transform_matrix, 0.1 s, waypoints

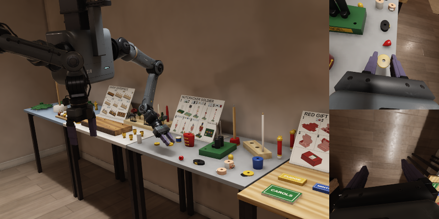R 348 -417 1160, 0 0 -100, 0 100 0, 94. L 268 361 865, 74 -22 -64, -28 -96 0, 36. Base. Camera 1230 -1268 1532, -50 83 -23, 86 50 -7
right matrix: -1.000 0.000 0.000 0.348 0.000 1.000 0.001 -0.417 0.000 0.001 -1.000 1.160; gripper: 0.094
left matrix: 0.612 -0.282 0.739 0.268 -0.178 -0.959 -0.220 0.361 0.771 0.003 -0.637 0.865; gripper: 0.036
base: 0.000 0.000 0.000

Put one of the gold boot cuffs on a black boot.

right matrix: -1.000 0.000 0.000 0.349 0.000 1.000 0.000 -0.417 0.000 0.000 -1.000 1.160
left matrix: 0.617 -0.296 0.729 0.309 -0.191 -0.955 -0.226 0.410 0.763 0.001 -0.646 0.912; gripper: 0.000
